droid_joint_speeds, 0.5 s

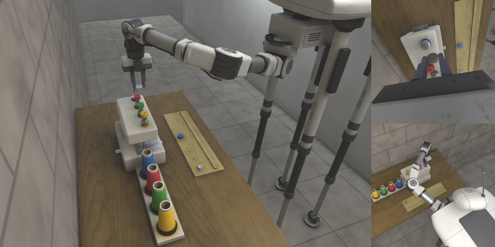R joints -30 106 84 82 75 98 36, 795 -126 260, 0 0 -100, -100 0 0, 27. Torso joints 584. Base. Camera 949 869 775, -27 -77 -58, -94 33 0

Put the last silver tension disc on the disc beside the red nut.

[0.13, -0.03, 0.05, -0.15, 0.04, -0.02, 0.03, 1.00, 0.000, 0.000, 0.000, 0.000]
